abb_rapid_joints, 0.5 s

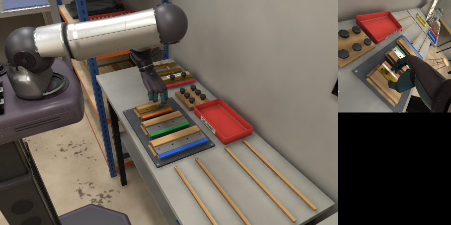R joints 21 81 62 108 80 -88 -16, 449 101 912, -2 13 -99, 24 -96 -13, 30, tips 15 24 125, 24 70 126, 7 69 125, -10 41 63, -22 40 57. Torso joints 837. Base. Camera 76 -731 1552, 36 71 -61, 89 -46 0
MoveAbsJ [21.0,81.0,61.6,108.1,80.5,-88.2,-16.1], vmax, fine, tool0;
g_MoveTo 30.3;
Set_thumb [15.5,23.9,124.7];
Set_index [23.6,69.6,125.6];
Set_middle [6.5,68.9,125.3];
Set_ring [-9.9,40.7,63.3];
Set_little [-21.5,39.7,57.3];
Set_torso [836.9];
Set_base [0.0,0.0,0.0];

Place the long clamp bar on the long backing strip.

MoveAbsJ [21.1,75.3,55.4,121.0,60.5,-80.7,-35.0], vmax, fine, tool0;
g_MoveTo 30.4;
Set_thumb [15.6,23.7,124.7];
Set_index [23.6,69.6,125.5];
Set_middle [6.5,68.8,125.4];
Set_ring [-9.9,39.8,65.6];
Set_little [-20.7,38.7,59.7];
Set_torso [838.5];
